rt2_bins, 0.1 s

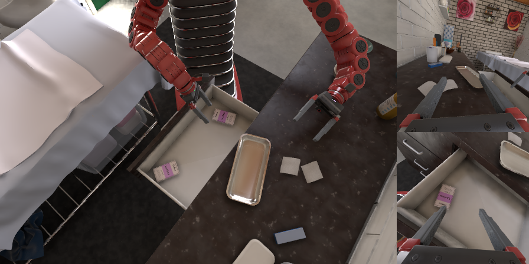R 492 -58 135, 31 46 -84, 94 -26 21, 80. L 657 250 242, 61 -79 -7, -75 -61 25, 80. Camera 918 -109 941, -39 0 -92, 12 99 -5

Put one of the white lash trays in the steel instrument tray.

0 122 137 118 129 138 121 0 128 128 128 128 128 128 0
